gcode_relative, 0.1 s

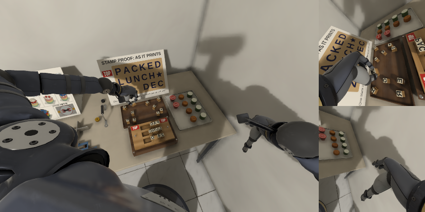R 458 -146 261, 0 0 -100, 100 0 0, 96, tips 15 -12 123, 21 106 124, 4 106 125, -13 107 122, -28 104 102. L 464 412 117, 3 -1 -100, -95 30 -3, 5, tips 15 -31 124, 16 -59 125, 6 -44 67, -9 -40 59, -21 -40 53. Base. Head 29 52. Camera 116 37 708, 53 30 -79, 49 -87 0

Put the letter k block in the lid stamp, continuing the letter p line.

T2 G91 G1 X-3.0 Y-6.1 Z1.3 A-0.1 B-0.3 C-5.1 S0.0
